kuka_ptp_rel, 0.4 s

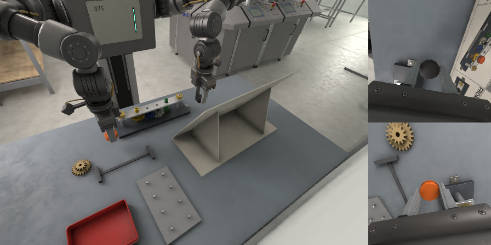R joints 111 22 -120 97 -66 16 73, 549 -194 917, 0 0 -100, -100 0 0, 40. L joints 113 23 -119 102 -67 16 77, 531 194 927, 0 1 -100, 100 -1 0, 40. Torso joints 681. Base. Camera 1010 -214 1401, -57 40 -71, 52 85 6

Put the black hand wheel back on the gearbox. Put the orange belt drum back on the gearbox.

R: PTP_REL {A1 2.78, A2 -3.44, A3 5.00, A4 4.51, A5 -2.70, A6 2.03, A7 8.13}
R: GRIP(29.9)
L: PTP_REL {A1 2.65, A2 -4.36, A3 4.22, A4 1.98, A5 -1.51, A6 3.29, A7 6.85}
L: GRIP(29.1)
